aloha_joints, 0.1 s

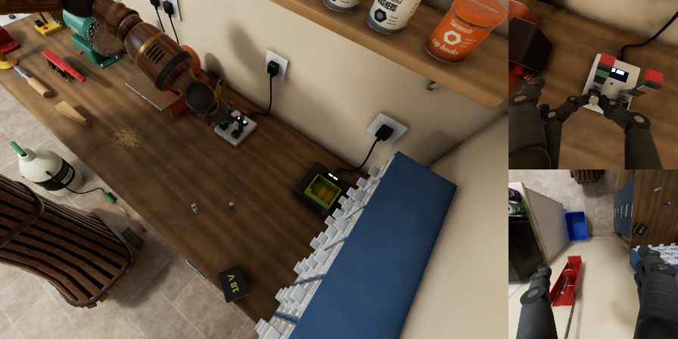R joints 111 -22 4 9 -114 -65, 666 30 573, 0 0 -100, 0 100 0, 126, tips 0 -75 145, 23 74 147, 0 74 147, -23 74 147. L joints -25 74 86 -134 75 22, 322 742 86, -16 47 -87, 96 27 -3, 7, tips 0 14 143, 23 -78 145, 0 -11 145, -23 -78 145. Torso joints 935. Camera 731 338 751, -25 41 -88, 78 62 7
[-0.431, 1.289, 1.506, -2.347, 1.304, 0.390, 0.05, 0.000, 0.014, 0.143, 0.023, -0.078, 0.145, 0.000, -0.011, 0.145, -0.023, -0.078, 0.145, 1.941, -0.390, 0.075, 0.151, -1.987, -1.143, 1.00, 0.000, -0.075, 0.145, 0.023, 0.074, 0.147, 0.000, 0.074, 0.147, -0.023, 0.074, 0.147, 0.935]

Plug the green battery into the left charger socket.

[-0.429, 1.281, 1.494, -2.352, 1.296, 0.380, 0.00, 0.000, -0.009, 0.131, 0.023, -0.078, 0.145, 0.000, 0.025, 0.121, -0.023, -0.078, 0.145, 1.939, -0.390, 0.078, 0.150, -1.988, -1.142, 1.00, 0.000, -0.075, 0.145, 0.023, 0.074, 0.147, 0.000, 0.074, 0.147, -0.023, 0.074, 0.147, 0.935]
